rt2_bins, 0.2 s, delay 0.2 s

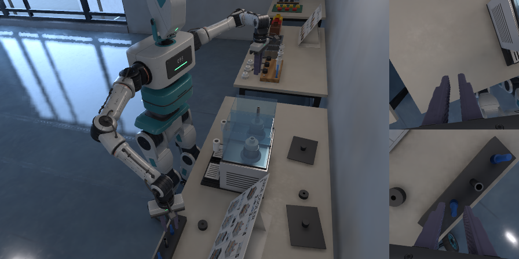R 445 -541 802, -1 0 -100, -67 -75 0, 34. L 420 300 1100, 0 0 -100, 0 -100 0, 16. Base. Camera 922 -961 1809, -47 62 -63, 83 56 -6

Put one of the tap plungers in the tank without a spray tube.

0 129 128 128 128 128 126 255 128 128 128 128 128 128 224 128 128 128
